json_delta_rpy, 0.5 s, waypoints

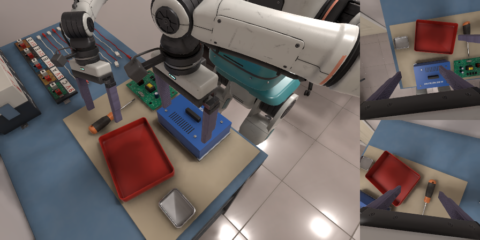R 550 -180 97, 24 26 -93, 28 -94 -19, 128. L 432 88 215, 0 0 -100, 0 -100 0, 128. Base. Camera 615 302 614, -35 -45 -82, -74 67 -5

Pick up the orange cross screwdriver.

{"right": {"position": {"x": -15.7, "y": -23.9, "z": 13.8}, "rotation": {"roll": -13.9, "pitch": 10.7, "yaw": -8.9}}, "left": {"position": {"x": 0.0, "y": -0.2, "z": 0.5}, "rotation": {"roll": -0.1, "pitch": 0.0, "yaw": 0.0}}, "base": {"forward": -0.2, "left": 0.0, "turn_left": 0.0}}
